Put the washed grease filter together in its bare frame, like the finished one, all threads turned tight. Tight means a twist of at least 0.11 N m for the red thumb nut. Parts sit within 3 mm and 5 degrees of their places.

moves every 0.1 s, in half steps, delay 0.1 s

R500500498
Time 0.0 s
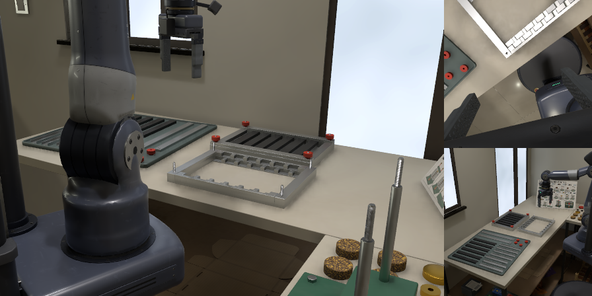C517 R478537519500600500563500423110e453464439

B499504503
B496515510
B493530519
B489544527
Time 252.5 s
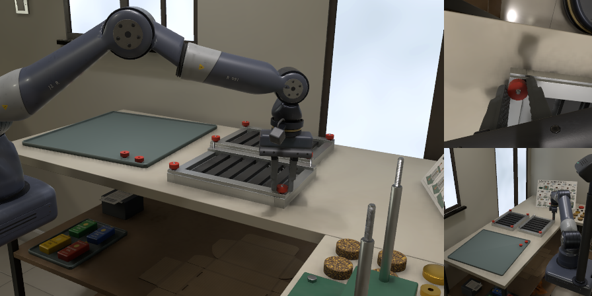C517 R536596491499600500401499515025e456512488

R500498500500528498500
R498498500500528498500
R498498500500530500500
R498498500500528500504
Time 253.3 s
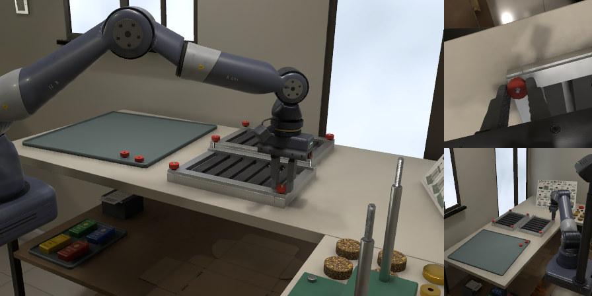C517 R537596491499600500415499552024e456512488

hold
hold
hold
hold
R498498500500510500500
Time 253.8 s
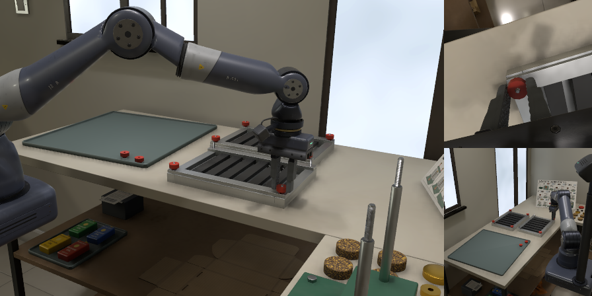C517 R537596491499600500413499550023e456512488

R498498500500518500500
R498498500500514500500
hold
hold
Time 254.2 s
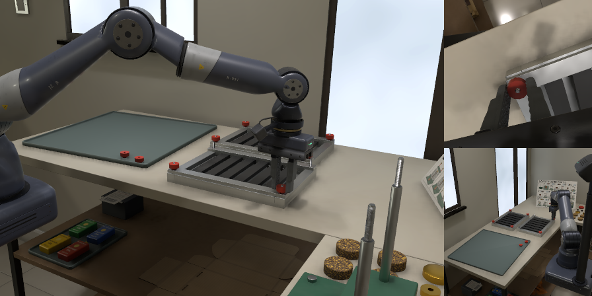C517 R537596491499600501417499556024e456512488

R498498500500502500514
hold
hold
hold
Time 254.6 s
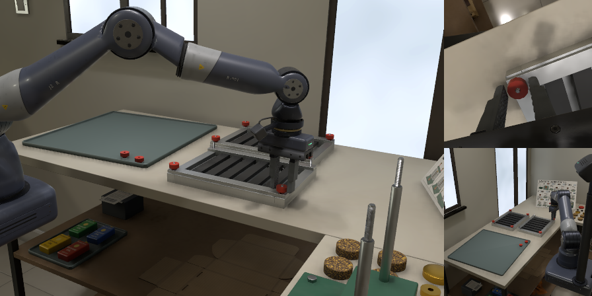C517 R537596491499600501418499557037e456512488

R496496500
R492478504
R484462512500498500500
R460458530500488500500
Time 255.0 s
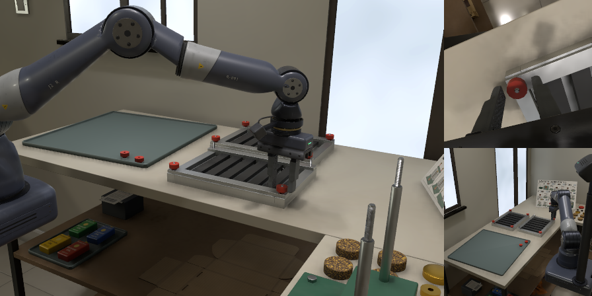C517 R536593491499600501418499557038e455509489

R436468547500478500500
R421478559500466498500
R415492561500458500500
R413496561500452500500
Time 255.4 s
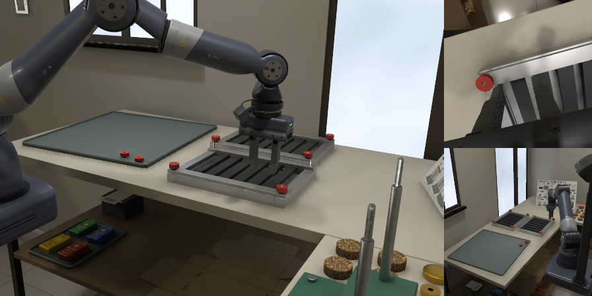C517 R522588502500600500408500540038e443494494

R415498563502448500500
R415498563502446500500
R413498563500444502500
R413498563500440502500
